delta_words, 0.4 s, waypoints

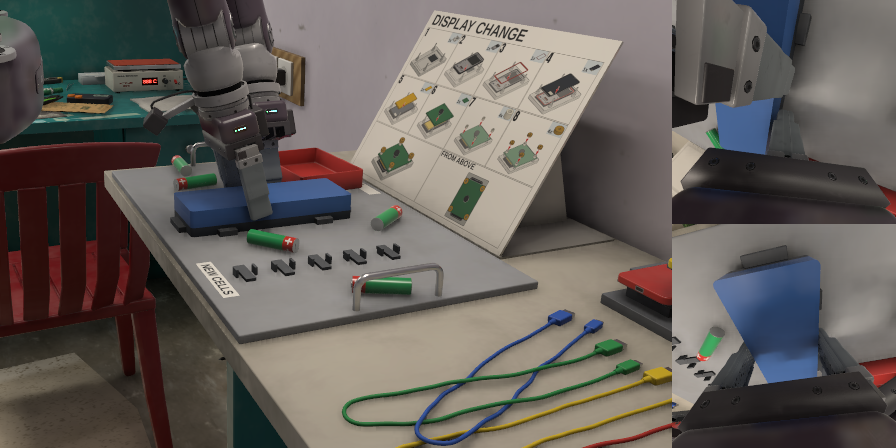R -105 323 1002, 22 97 9, -44 1 90, 83. L -77 337 1075, 20 92 -33, -41 38 83, 0. Base. Camera 363, 1 33 94, 100 -4 0

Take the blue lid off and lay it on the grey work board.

R left 1 up 14 away 1 tipaway 1 close 17 L right 3 down 8 near 9 tipaway 0 B500500500
